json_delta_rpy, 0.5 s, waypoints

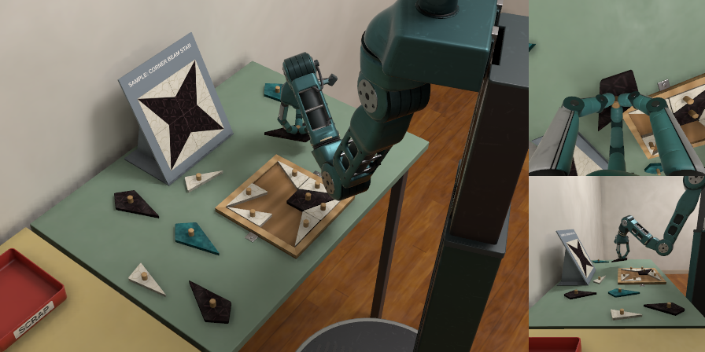R 332 -315 77, -1 0 -100, -23 97 0, 7, tips 0 -13 150, 9 5 150, -10 6 150. Base. Camera -24 1076 1290, 22 -68 -69, -95 -30 0

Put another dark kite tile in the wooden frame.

{"arm": {"position": {"x": 23.3, "y": 190.9, "z": -1.8}, "rotation": {"roll": 0.3, "pitch": -0.1, "yaw": 5.9}, "grip": 0.03, "thumb": {"thumb_x": 0.0, "thumb_y": 16.3, "thumb_z": -9.3}, "index": {"index_x": -20.9, "index_y": -11.9, "index_z": -15.9}, "middle": {"middle_x": 21.9, "middle_y": -12.9, "middle_z": -16.8}}, "base": {"forward": -0.1, "left": 0.0, "turn_left": 0.0}}
